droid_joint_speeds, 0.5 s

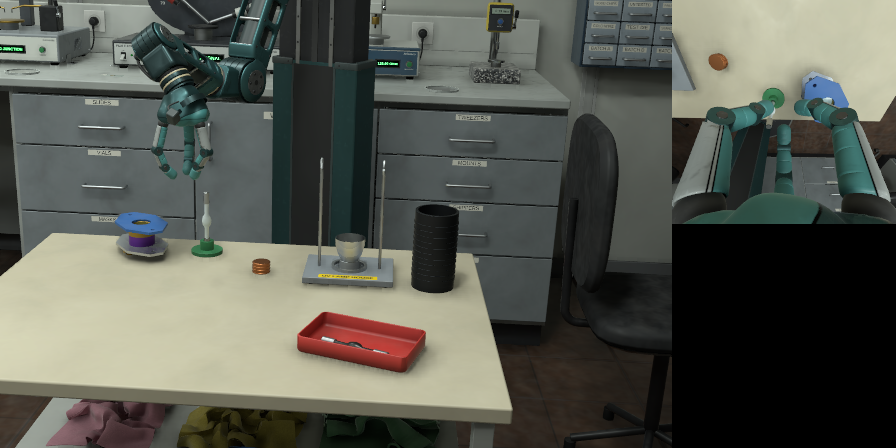R joints 7 19 99 44 -113 107, 476 23 188, 0 0 -100, -8 -100 0, 30, tips 0 -23 152, 20 12 153, -20 12 153. Torso joints 713. Base. Camera 1801 1032 602, -85 -44 -30, -46 88 3

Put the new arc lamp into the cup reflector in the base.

[0.00, 0.00, -0.01, 0.00, 0.00, 0.00, 0.80, 0.000, 0.000, 0.000, 0.000, 0.000, 0.000, 0.000, 0.000, 0.000, 0.000, -0.103, 0.000, -0.002]
